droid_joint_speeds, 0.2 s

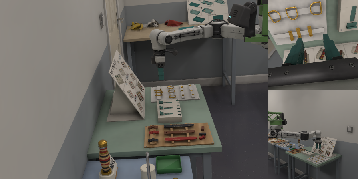R joints 51 86 -89 96 87 -92 30, 897 -107 129, -1 0 -100, -25 97 0, 47. Torso joints 357. Base. Camera 489 1775 805, 27 -89 -36, -96 -26 -9

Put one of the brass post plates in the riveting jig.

[-0.13, -0.21, -0.07, -0.39, -0.21, 0.10, -0.24, 0.77, 0.003, 0.000, 0.000, 0.00]
